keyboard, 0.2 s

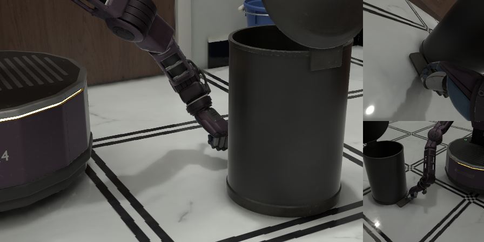R 85 599 1355, 0 100 3, 79 2 -61, 0, tips 28 66 79, 24 94 101, 5 34 54, -8 32 50, -18 31 46. Camera 622, -1 35 94, 100 2 0

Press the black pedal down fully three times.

> r22 index 1 -1 1
